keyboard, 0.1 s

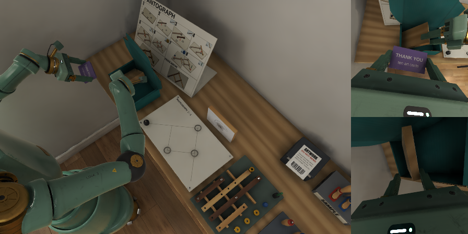R -281 844 582, -23 73 65, 44 67 -60, 50. L -420 769 591, 63 71 31, 44 0 -90, 87. Base. Camera 955, -5 90 43, 100 6 0

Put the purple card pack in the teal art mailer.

R> f7 k3 l2 z30 L> x10
